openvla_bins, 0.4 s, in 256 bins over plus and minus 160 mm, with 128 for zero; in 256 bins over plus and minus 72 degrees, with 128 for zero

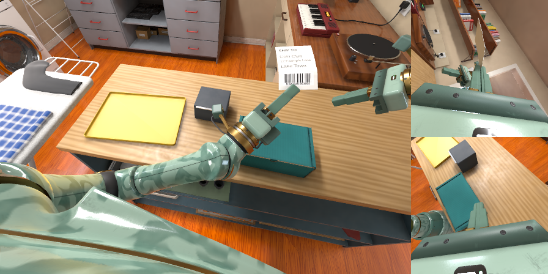R 351 -95 469, -55 11 83, 57 -68 47, 0. L 177 -92 367, 73 -69 -3, -12 -9 -99, 0. Base. Head 22 56. Camera 1383, 0 -56 -83

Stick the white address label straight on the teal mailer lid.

128 128 128 128 128 128 0 139 151 157 101 126 137 0 128 128 128 128 128
